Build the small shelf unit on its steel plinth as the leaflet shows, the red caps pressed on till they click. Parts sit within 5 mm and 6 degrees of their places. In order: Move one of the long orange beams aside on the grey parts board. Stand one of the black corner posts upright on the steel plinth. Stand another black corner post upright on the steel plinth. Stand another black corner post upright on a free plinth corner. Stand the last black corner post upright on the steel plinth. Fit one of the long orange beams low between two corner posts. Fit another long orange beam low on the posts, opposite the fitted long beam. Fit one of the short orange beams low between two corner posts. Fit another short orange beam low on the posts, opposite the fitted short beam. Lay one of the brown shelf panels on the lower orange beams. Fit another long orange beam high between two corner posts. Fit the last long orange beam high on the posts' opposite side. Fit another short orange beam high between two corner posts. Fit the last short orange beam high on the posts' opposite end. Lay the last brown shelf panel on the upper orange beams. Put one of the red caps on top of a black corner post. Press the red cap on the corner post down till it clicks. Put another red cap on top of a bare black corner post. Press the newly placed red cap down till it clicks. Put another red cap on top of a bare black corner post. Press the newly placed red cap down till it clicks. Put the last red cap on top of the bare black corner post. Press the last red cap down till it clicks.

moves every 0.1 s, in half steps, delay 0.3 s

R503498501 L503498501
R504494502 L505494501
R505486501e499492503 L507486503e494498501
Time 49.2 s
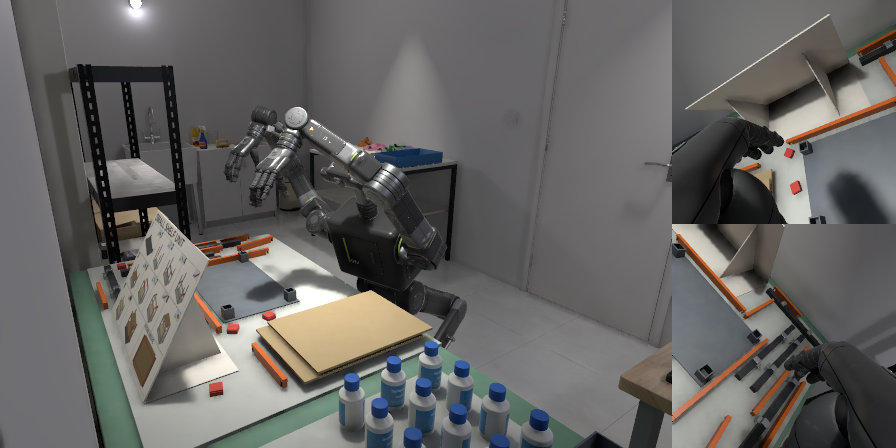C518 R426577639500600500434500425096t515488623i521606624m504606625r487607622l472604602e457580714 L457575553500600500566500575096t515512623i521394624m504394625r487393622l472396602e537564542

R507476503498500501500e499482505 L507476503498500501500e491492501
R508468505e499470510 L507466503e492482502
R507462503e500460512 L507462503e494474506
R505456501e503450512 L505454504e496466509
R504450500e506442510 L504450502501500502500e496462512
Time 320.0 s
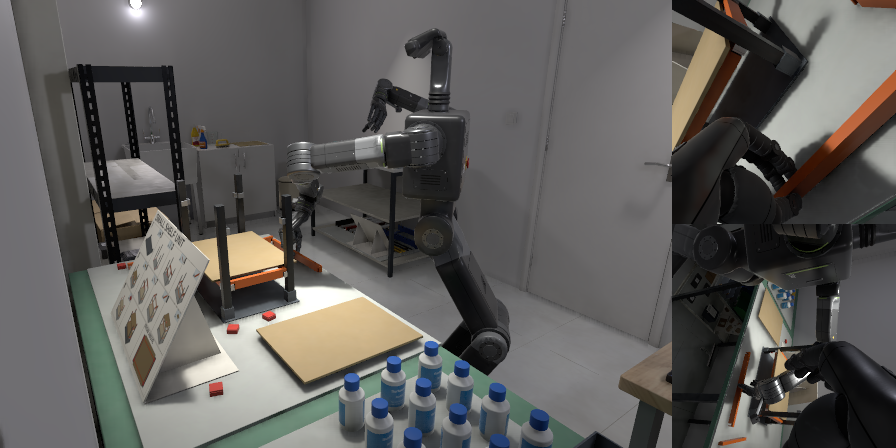C518 R538545716445579474530490405096t515488623i521606624m504606625r487607621l473601604e622536735 L467637613518595474583500556006t515466624i524445625m505446625r491460561l481464557e480553570

L501484497
hold
hold
hold
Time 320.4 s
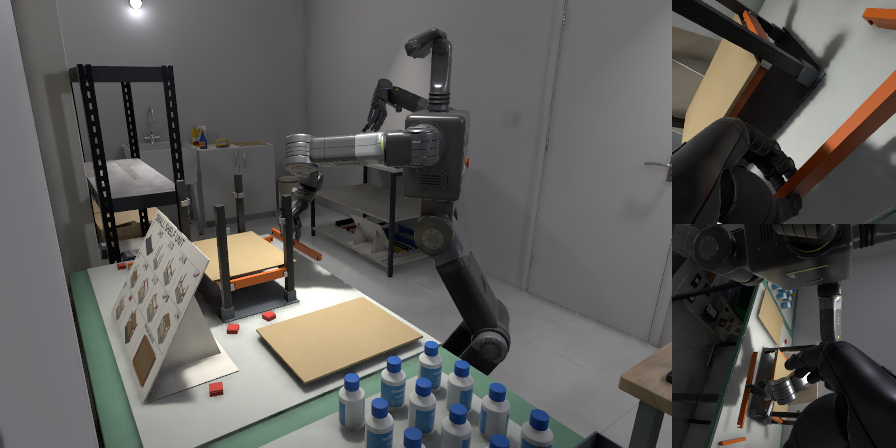C518 R538545716445579474530490405096t515488623i521606624m504606625r487607621l473601604e622536735 L466628613517595475583500556006t515466624i524445625m505446625r491460561l481464557e479547568

hold
hold
hold
L501498497
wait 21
L498482492507508500500
L495462484515518498500
L487430471525524499500
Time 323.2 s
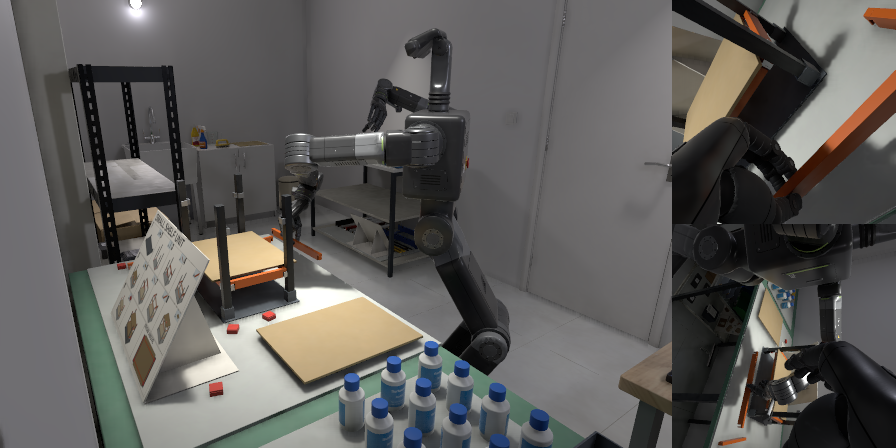C518 R538545716445579474530490405096t515488623i521606624m504606625r487607621l473601604e622536735 L467628613518595474583500556006t515466624i524445625m505446625r491460561l481464557e479547568

L482408459528526500500
L479394454529524501500
L477390453525520503500
L475390454521516504500
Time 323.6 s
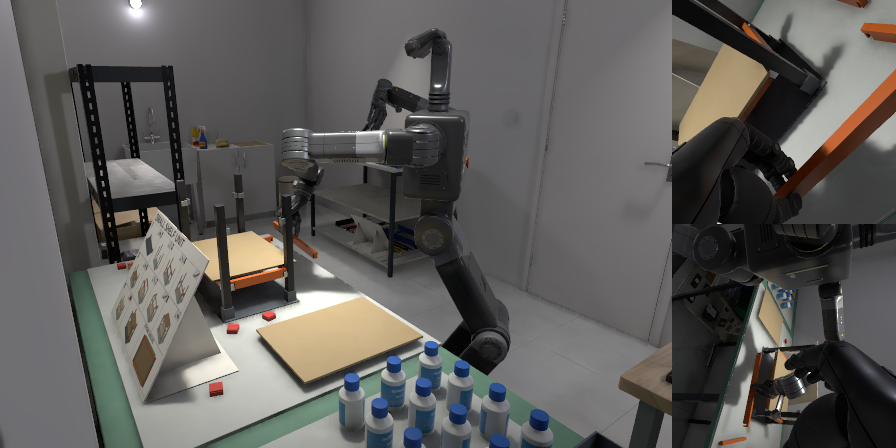C518 R538545716445579474530490405096t515488623i521606624m504606625r487607621l473601604e622536735 L465621611516597481588494547006t515466624i524445625m505446625r491460561l481464557e477541559

L473390455516512504500
L469392453515508505500e534450417
L467396452513504506500
L460396449510502505500
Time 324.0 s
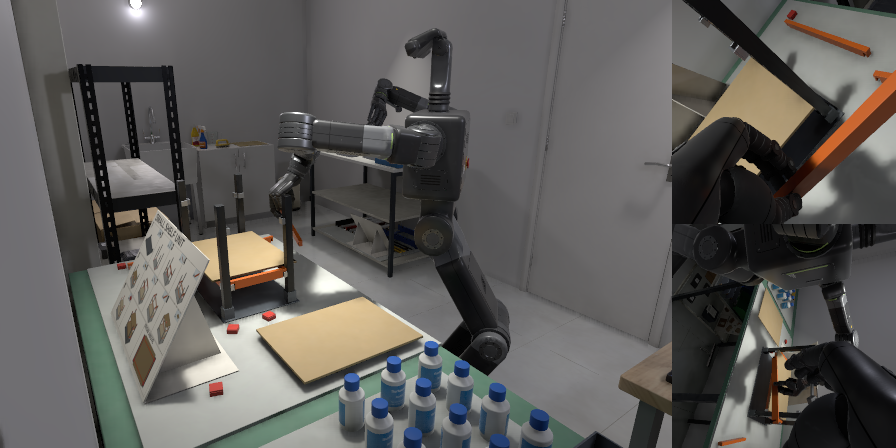C518 R538545716445579474530490405096t515488623i521606624m504606625r487607621l473601604e622536735 L460600602512599497594489532006t515466624i524445625m505446625r491460561l481464557e479528535

L455402448508500505500
L444410442505496504500
L435422439500494504500
L427442432492490502500
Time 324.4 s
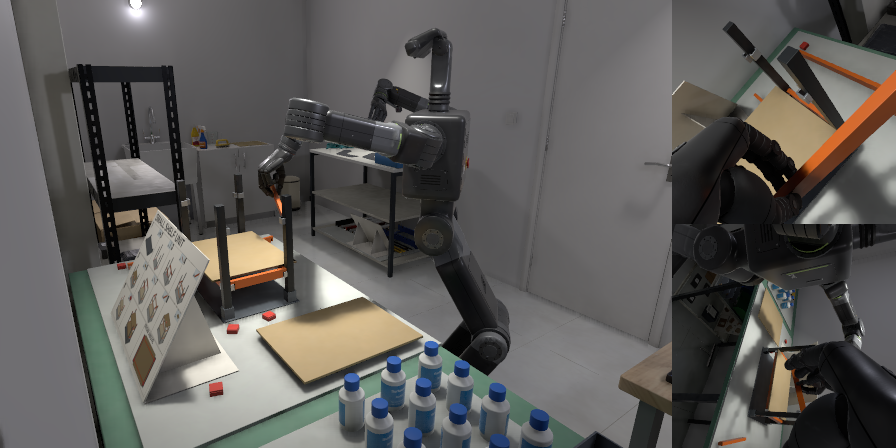C518 R538545716445579474530490405096t515488623i521606624m504606625r487607621l473601604e622536735 L455581595509599505596490527006t515466624i524445625m505446625r491460561l481464557e486520519

L421462426487486501500
L418490421477482497500
L419512423471482494500
L430528430467482492500
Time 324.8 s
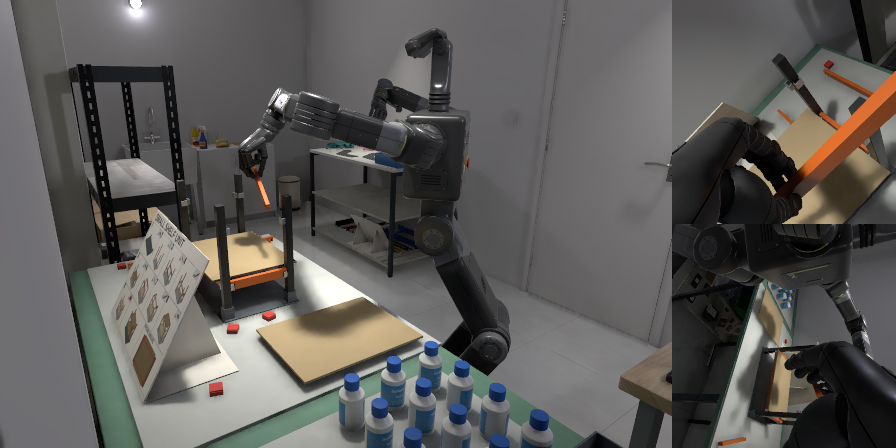C518 R538545716445579474530490405096t515488623i521606624m504606625r487607621l473601604e622536735 L441563581505600506595493530006t515466624i524445625m505446625r491460561l481464557e491517512

L445534440469484491500e479498543
L463530454472488491500
L476524468478492495500
L480524470486494497500
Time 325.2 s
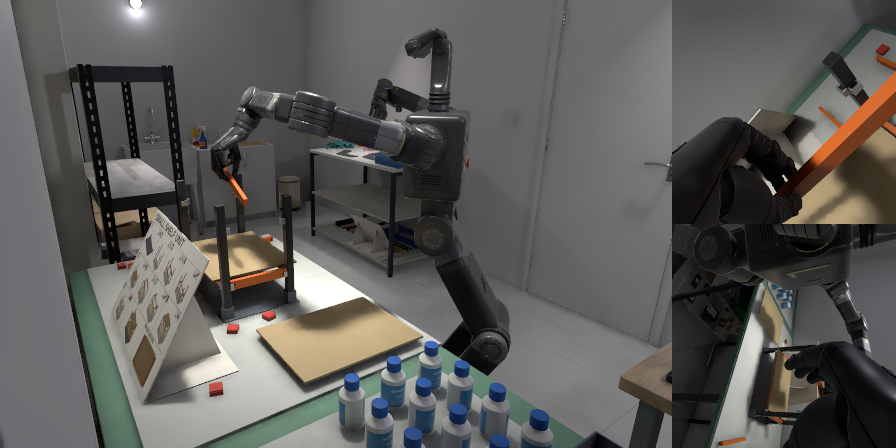C518 R538545716445579474530490405096t515488623i521606624m504606625r487607621l473601604e622536735 L425564566510599490590495543006t515466624i524445625m505446625r491460561l481463557e489517516

L479530466492496498500
L477538462
L478542464
L486528476
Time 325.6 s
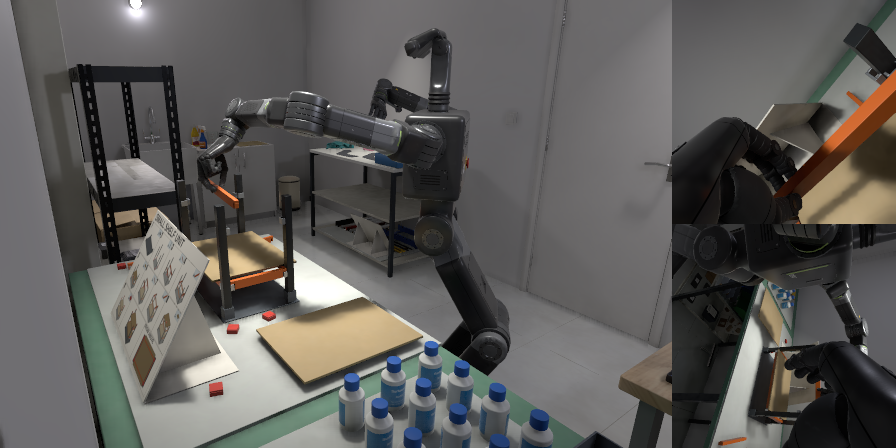C518 R538545716445579474530490405096t515488623i521606624m504606625r487607621l473601604e622536735 L419570558516596475587498549006t515466624i524445625m505446625r491460561l481463557e486518522

hold
hold
hold
hold
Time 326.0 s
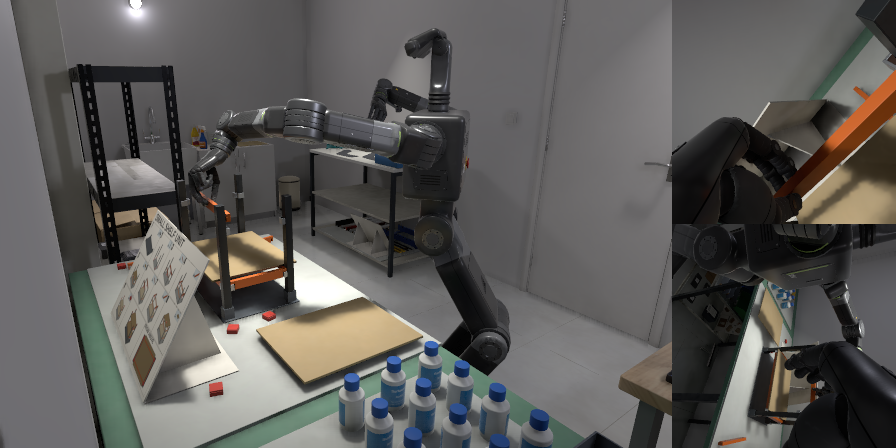C518 R538545716445579474530490405096t515488623i521606624m504606625r487607621l473601604e622536735 L414577551517595474586498550006t515466624i524445625m505446625r491460561l481463557e485521521

hold
hold
hold
hold
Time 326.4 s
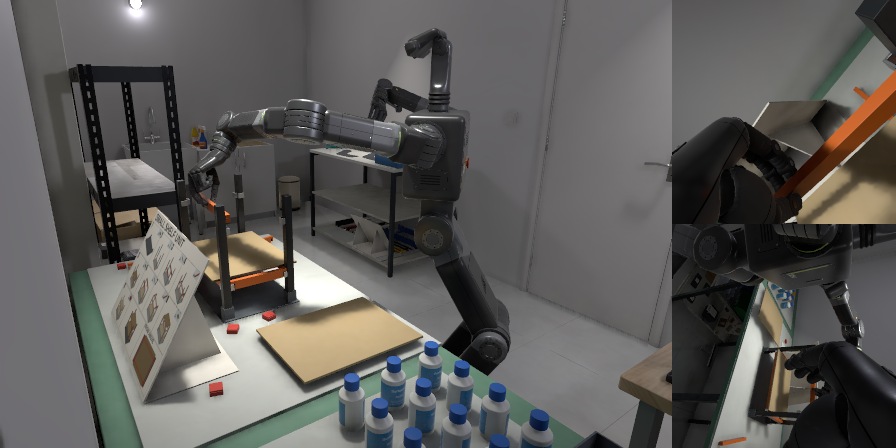C518 R538545716445579474530490405096t515488623i521606624m504606625r487607621l473601604e622536735 L414577551517595474587499550006t515466624i524445625m505446625r491460561l481463557e485522521

hold
L497498495500502500500
L490496492499504498500
L486496488499504498500
L486498488500504500500
L492498486500504500500
L496498486
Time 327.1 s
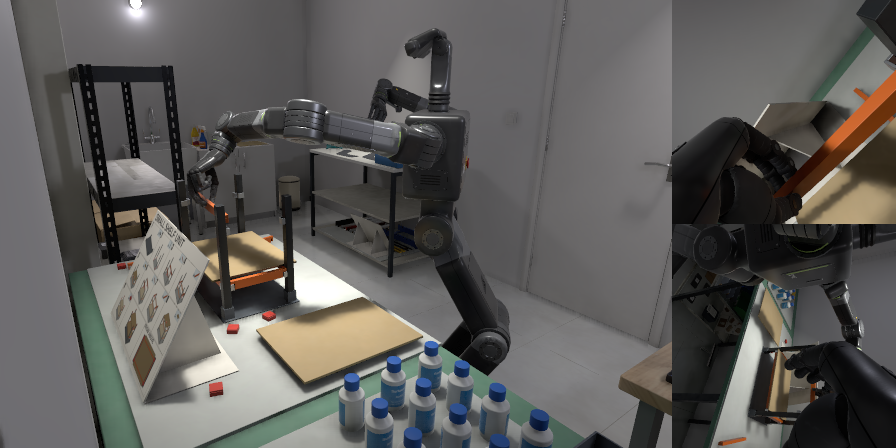C518 R538545716445579474530490405096t515488623i521606624m504606625r487607621l473601604e622536735 L413577551517595473587498549006t515466624i524445625m505446625r491460561l481463557e485522521

L494496487500494500500
L488498488500488500500
L489504493500490500500
L491510496
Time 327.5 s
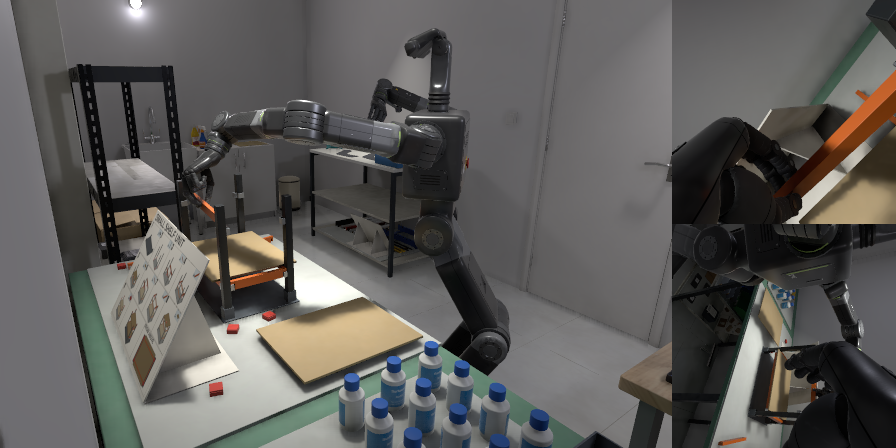C518 R538545716445579474530490405096t515488623i521606624m504606625r487607621l473601604e622536735 L411577548517595473588498547006t515466624i524445625m505446625r491460561l481463557e485522521

L496508498
hold
hold
hold
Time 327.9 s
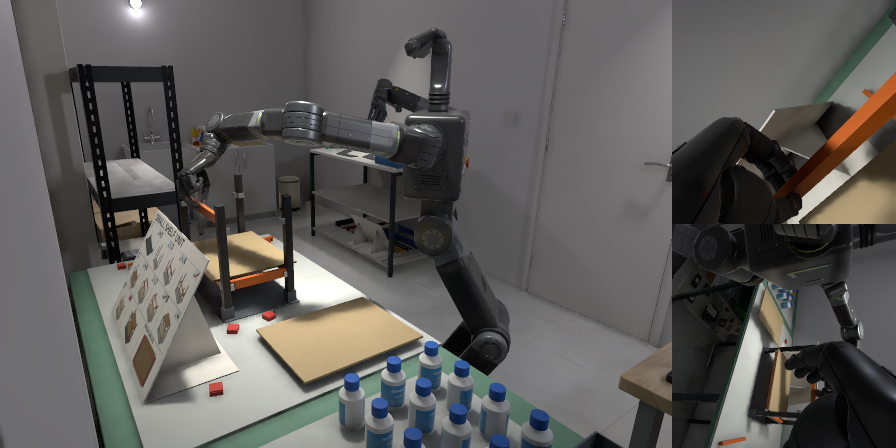C518 R538545716445579474530490405096t515488623i521606624m504606625r487607621l473601604e622536735 L409578547519595474585498552006t515466624i524445625m505446625r491460561l481463557e484523524

hold
hold
hold
hold
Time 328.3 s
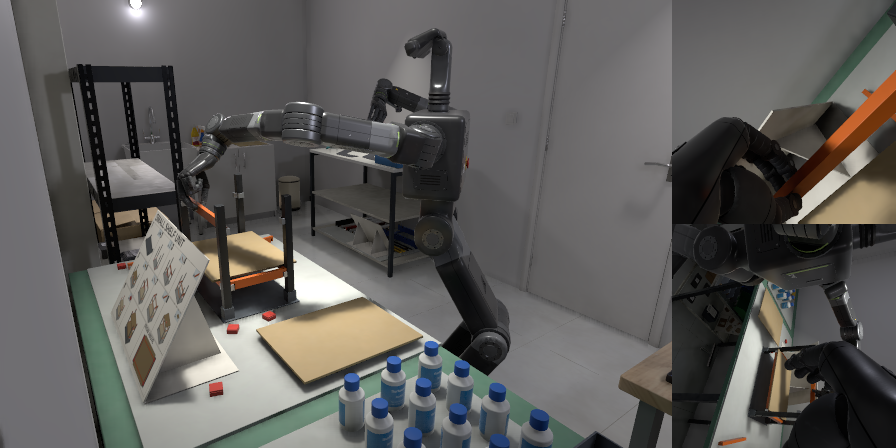C518 R538545716445579474530490405096t515488623i521606624m504606625r487607621l473601604e622536735 L409579547518595474585498552006t515466624i524445625m505446625r491460561l481463557e484523524

L501498497500498500500
hold
L502498499
hold
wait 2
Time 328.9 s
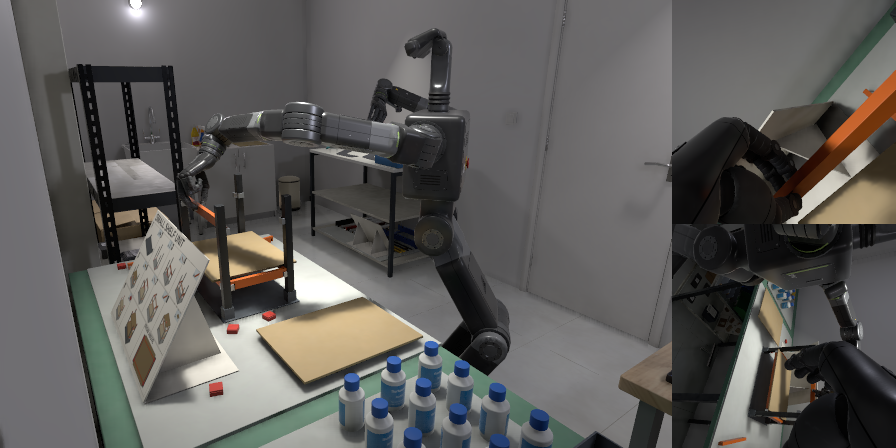C518 R538545716445579474530490405096t515488623i521606624m504606625r487607621l473601604e622536735 L408579547519595474585498553006t515466624i524445625m505446625r491460561l481463557e483523524

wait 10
L501500497501500502500
L501504497
L501508497
L502510499
L502510499
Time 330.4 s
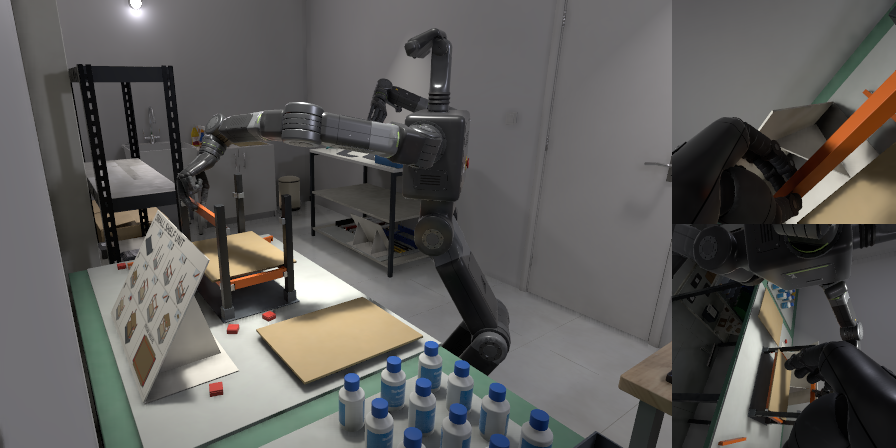C518 R538545716445579474530490405096t515488623i521606624m504606625r487607621l473601604e622536735 L408579547518595474585498553006t515466624i524445625m505446625r491460561l481463557e483523524

L502510499
L502510499
hold
hold
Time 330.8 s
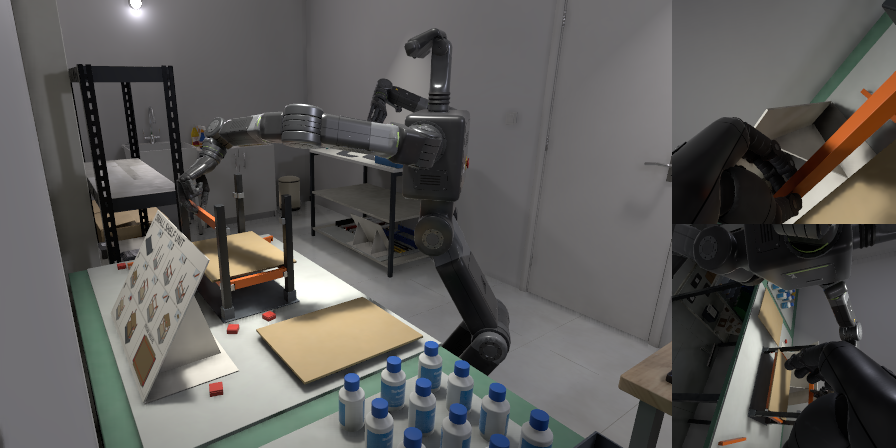C518 R538545716445579474530490405096t515488623i521606624m504606625r487607621l473601604e622536735 L408581547518595474585498553006t515466624i524445625m505446625r491460561l481463557e483524524

hold
hold
hold
hold
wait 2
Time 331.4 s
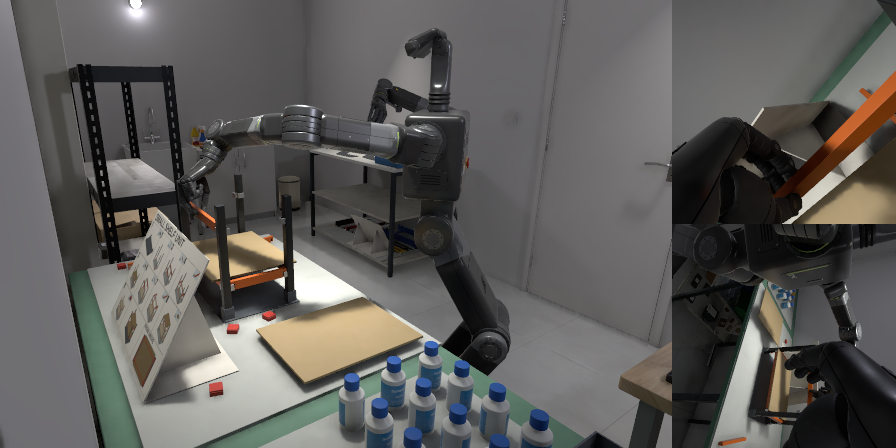C518 R538545716445579474530490405096t515488623i521606624m504606625r487607621l473601604e622536735 L408582547518595474585498553006t515466624i524445625m505446625r491460561l481463557e483525524

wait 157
Rr500497501
Ri501500500m501500500r500479500l500494503
Ri502500500m502500500r502444483l503465503
Ri502500500r503439457l506440481
Ri502500500r502459450l505448457
Rr501488465l502476456
Rr501499487l501497476
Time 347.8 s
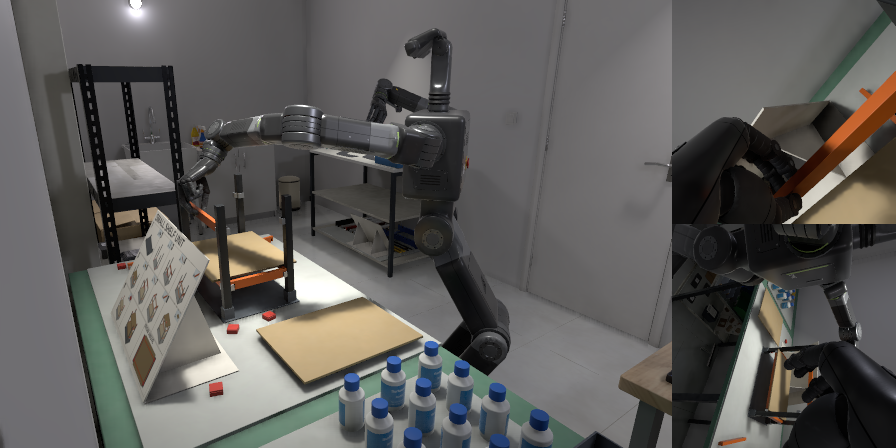C518 R538545716445579474530490405096t515488623i522606624m505606625r489565614l475577610e622536735 L408582547518595474585498553006t515466624i524445625m505446625r491460561l481463557e483525524

Rl500501491
Rr500500498l500500496
Rr500501496
Rl501500499 L501500497t502482494i498509497m500508496l500501500
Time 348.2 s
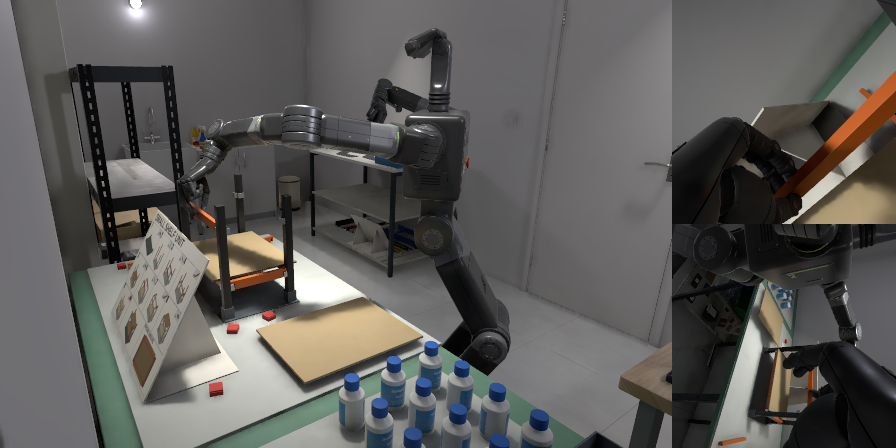C518 R538545716445579474530490405096t515488623i524606624m506606625r490540570l479539563e622536735 L408582547518595474585498553006t515466624i524445625m505446625r491460561l481463557e483525524

Rr500500498 Lt501492498i499504499m500504499l499500500
L502498496t500501500i500499500m500499500l500499500
Lt500501500l501499500
Lt500501500i500498500m500498500l501500500
Lt500502500i500498500m500498500
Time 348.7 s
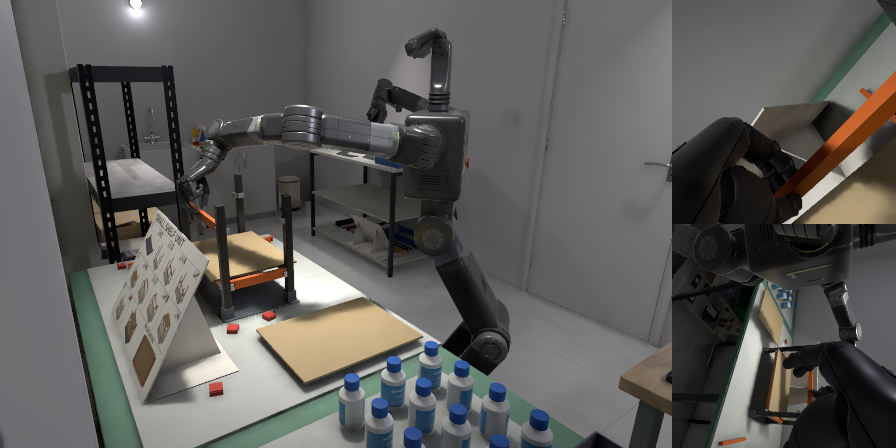C518 R538545716445579474530490405096t516488623i524606624m506606625r490540566l479539560e622536735 L408582547518595474585498553006t515466624i524445626m506445625r491460561l480464557e483525524

Lt500504500i500496500m500496500
Lt500509500i500489500m500489500r500500502l500499501
Lt500506500i500489500m500489500l499498502
Lt500503500
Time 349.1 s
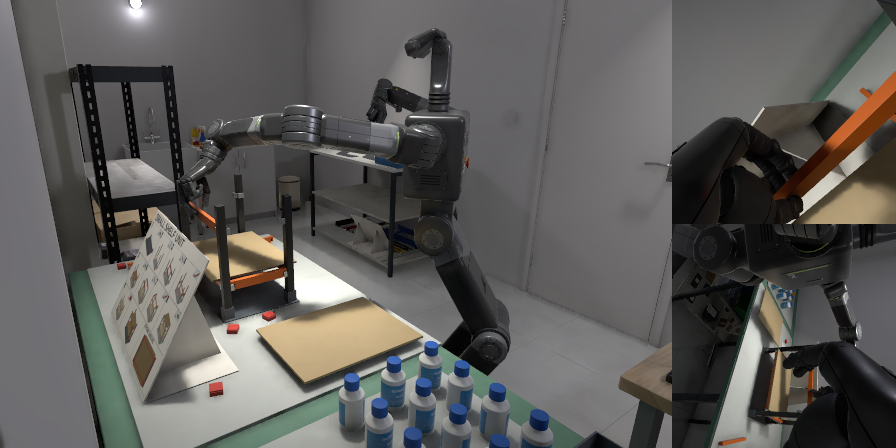C518 R538545716445579474530490405096t516488623i524606624m506606625r490540566l479539560e622536735 L408582547518595474585498553011t515469625i524443626m506443625r491460561l480463557e483525524

Lm501497500r499500502
Ll500499501
Lr500500502
L498490501r500500502
